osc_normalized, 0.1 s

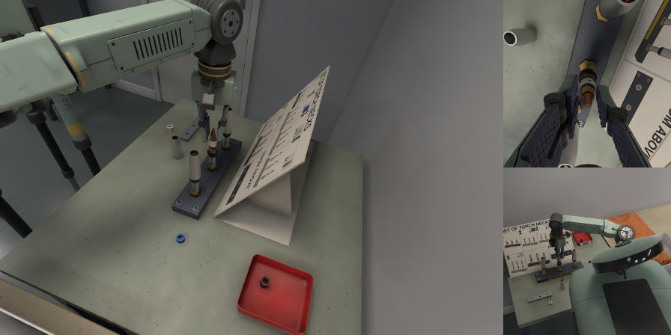R 630 196 153, 0 0 -100, 89 45 0, 21. Base. Camera 899 -192 526, -26 65 -71, 86 49 14

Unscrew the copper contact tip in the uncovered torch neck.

[-0.003, 0.001, 0.003, 0.000, 0.000, 0.000, 1.00, 0.000, 0.000, 0.000]
